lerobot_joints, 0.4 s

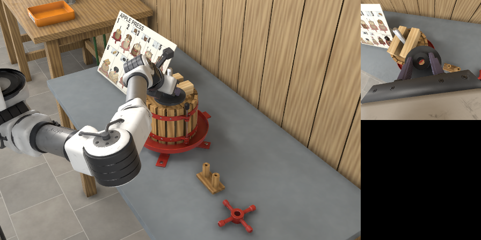R joints 74 102 -86 134 -109 47 44, 720 46 319, 62 36 -70, 49 -87 0, 41. Torso joints 684. Base. Camera 161 -899 1048, 42 67 -61, 85 -53 0
{"j1.pos": 73.6, "j2.pos": 101.5, "j3.pos": -85.8, "j4.pos": 134.0, "j5.pos": -108.7, "j6.pos": 47.4, "j7.pos": 43.9, "grip.pos": 38, "t1.pos": 684.3, "forward.pos": 0.0, "left.pos": 0.0, "turn_left.pos": 0.0}

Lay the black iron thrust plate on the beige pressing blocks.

{"j1.pos": 58.6, "j2.pos": 106.0, "j3.pos": -82.5, "j4.pos": 123.9, "j5.pos": -105.6, "j6.pos": 51.9, "j7.pos": 48.9, "grip.pos": 1, "t1.pos": 685.8, "forward.pos": 0.0, "left.pos": 0.0, "turn_left.pos": 0.0}
